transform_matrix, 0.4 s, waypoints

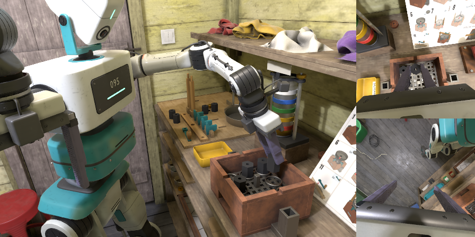R 240 -400 1137, 0 0 -100, 34 94 0, 128. L 601 49 993, 33 23 -92, 55 -83 -1, 33. Base. Camera 557 -631 1403, -30 87 -40, 95 30 -7
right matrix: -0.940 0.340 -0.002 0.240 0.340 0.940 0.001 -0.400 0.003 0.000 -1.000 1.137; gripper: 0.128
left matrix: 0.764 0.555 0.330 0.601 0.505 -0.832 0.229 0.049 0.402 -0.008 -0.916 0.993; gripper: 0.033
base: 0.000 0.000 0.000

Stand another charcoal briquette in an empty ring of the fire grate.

right matrix: -0.940 0.340 -0.002 0.240 0.340 0.940 0.002 -0.399 0.003 0.001 -1.000 1.137
left matrix: 0.762 0.553 0.337 0.604 0.506 -0.833 0.222 0.049 0.403 0.001 -0.915 0.977; gripper: 0.022
base: 0.000 0.000 0.001
